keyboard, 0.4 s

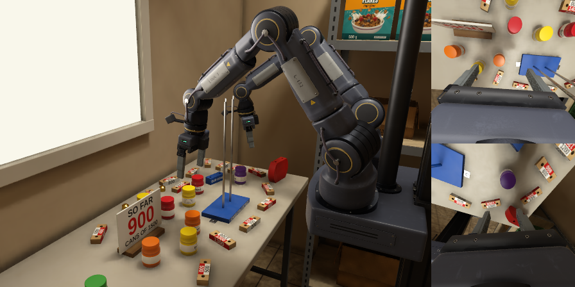R 153 432 1401, 18 98 1, -2 -1 100, 58. L -73 405 1029, -11 99 5, 46 0 89, 107. Base. Camera 626, 0 30 95, 100 -1 0

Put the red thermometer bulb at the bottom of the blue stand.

R> d40 f22 s8 i5 q27 l16
